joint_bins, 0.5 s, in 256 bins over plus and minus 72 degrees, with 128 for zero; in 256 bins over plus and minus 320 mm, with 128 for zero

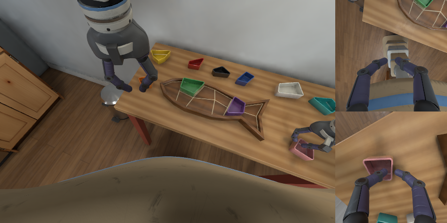R joints 95 89 -121 108 -67 -9 64, 215 -537 907, -3 -3 -100, 73 69 -5, 15, tips 0 -16 146, 0 16 147. L joints 126 7 -86 111 -83 36 -72, 273 73 1194, 0 0 -100, 0 -100 0, 16, tips 0 17 146, 0 -16 147. Torso joints 602. Base. Head 0 63. Camera 78 -3 1451, 45 0 -89, 0 -100 0

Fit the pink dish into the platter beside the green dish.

124 126 126 125 134 128 127 0 128 131 128 128 125 128 128 128 128 128 128 128 128 33 128 128 128 128 128 128 128 128 128 128 128 128
